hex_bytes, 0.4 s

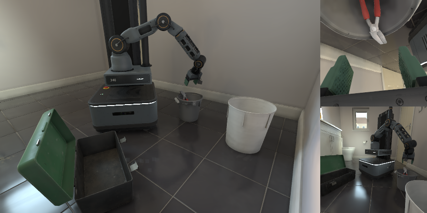R 224 334 1184, -20 88 43, -91 0 -42, 72. Camera 637, -1 41 91, 100 2 0

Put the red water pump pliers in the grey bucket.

done
